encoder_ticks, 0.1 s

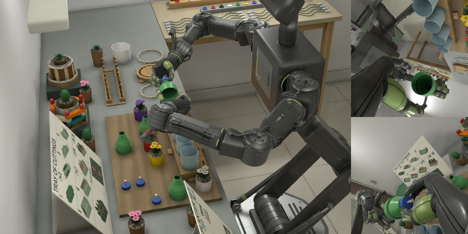R joints 69 61 -71 126 -130 17 -48, 461 -43 310, 0 100 -1, 98 0 -22, 23, tips 15 27 124, 23 65 125, 5 65 125, -10 43 56, -22 42 50. L joints 87 45 -76 78 154 -92 161, 464 94 320, 2 -100 0, 79 1 61, 87, tips 14 4 124, 24 -97 126, 7 -98 125, -10 -40 66, -22 -39 59. Torso joints 385. Base. Camera 707 1524 1301, -14 -80 -59, -98 20 -4
2838,2741,1242,3478,570,2240,1505,23,15,27,124,23,65,125,5,65,125,-10,43,56,-22,42,50,3043,2554,1188,2933,3800,1002,3874,87,14,4,124,24,-97,126,7,-98,125,-10,-40,66,-22,-39,59,385,0,0,2048

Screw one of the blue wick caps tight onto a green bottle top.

2838,2741,1242,3478,571,2240,1504,8,16,50,116,22,53,121,5,55,121,-10,43,56,-21,41,51,3038,2549,1187,2937,3795,1011,3872,81,15,-2,124,24,-93,126,7,-93,125,-10,-40,66,-21,-39,59,385,0,0,2048
